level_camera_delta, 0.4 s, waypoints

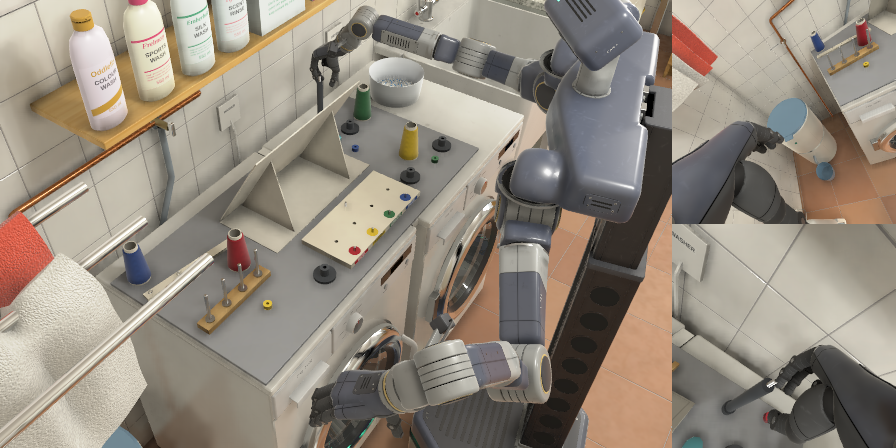R -29 1059 1681, 0 100 0, -82 0 58, 26, tips 15 27 125, 24 67 125, 6 67 125, -10 40 66, -22 39 60. L 37 918 525, 0 100 0, 93 0 -38, 96, tips 15 12 123, 21 -106 124, 4 -106 125, -13 -107 122, -28 -104 102. Base. Camera 1229, 0 70 72, 100 0 0

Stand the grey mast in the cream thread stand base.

R484504478500500500501t500500500i500500500m500500500r500500500l500499500 L500500500500500500500 B500500500
